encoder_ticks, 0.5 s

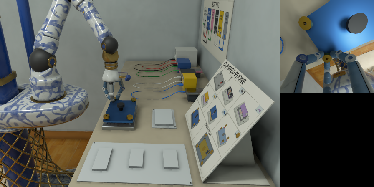R joints -69 30 -73 138 46 41 110, 359 27 59, 1 0 -100, -86 -52 -1, 21, tips 0 -19 147, 16 8 146, -16 9 147. Torso joints 486. Base. Camera 532 -991 505, -4 92 -38, 100 4 -1
1261,2388,1217,3620,2571,2519,3299,21,0,-19,147,16,8,146,-16,9,147,486,0,0,2048

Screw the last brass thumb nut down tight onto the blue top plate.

1249,2406,1202,3621,2591,2531,3342,32,0,-24,147,21,12,147,-20,12,147,487,0,0,2048
